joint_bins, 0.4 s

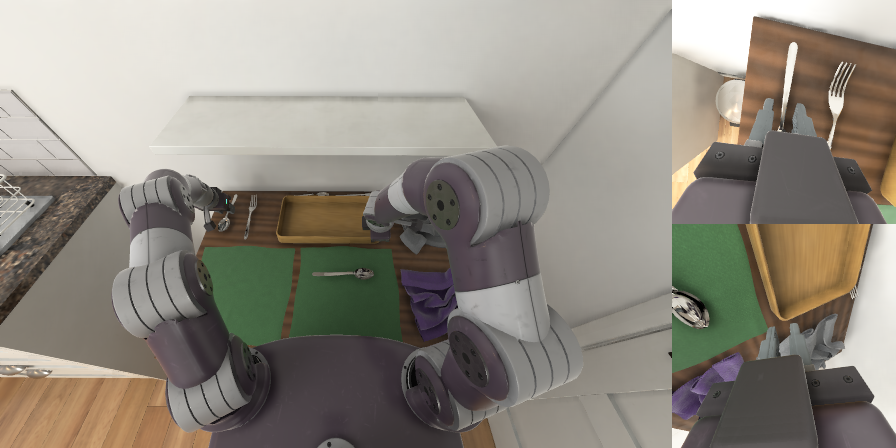R joints -17 6 31 110 -53 19 -22, 454 -128 102, 41 -15 -90, 91 -1 41, 18. L joints 25 38 36 57 27 26 -48, 601 397 30, 46 0 -89, -1 -100 0, 30. Torso joints 667. Base. Head 0 52. Camera 18 1 695, 61 0 -79, 0 -100 0

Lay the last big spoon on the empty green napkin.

128 128 128 128 128 128 128 50 128 129 131 127 134 125 122 81 128 128 128 128 128 128
